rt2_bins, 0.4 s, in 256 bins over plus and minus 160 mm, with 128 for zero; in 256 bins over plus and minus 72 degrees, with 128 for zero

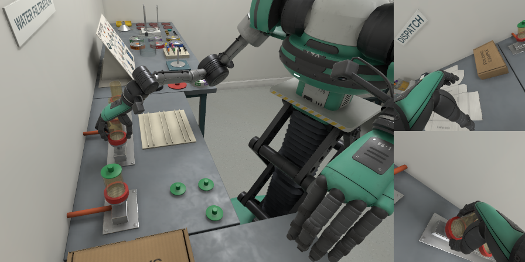R 555 -323 89, -2 -8 -100, 89 -45 2, 53, tips 15 13 124, 21 81 125, 4 81 125, -12 75 122, -27 77 109. L 439 270 287, 1 0 -100, -100 0 -1, 96, tips 15 12 123, 21 -106 124, 4 -106 125, -13 -107 122, -28 -104 102. Camera 714 330 585, -48 -64 -60, -82 57 3

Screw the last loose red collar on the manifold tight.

0 130 126 128 128 127 45 153 128 128 128 128 128 128 128 128 128 128 128 128 128 128 128 128 128 128 128 128 128 0 128 128 128 128 128 128 128 128 128 128 128 128 128 128 128
